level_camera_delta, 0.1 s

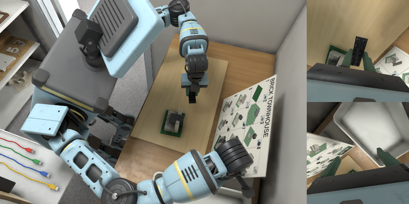R 177 773 183, -1 100 -1, -71 -1 -71, 110. L 142 877 591, 0 100 1, 100 0 -1, 31. Base. Camera 986, -4 85 53, 100 4 0

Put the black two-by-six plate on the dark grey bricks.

R500500500 L471493458500509500469 B500500500
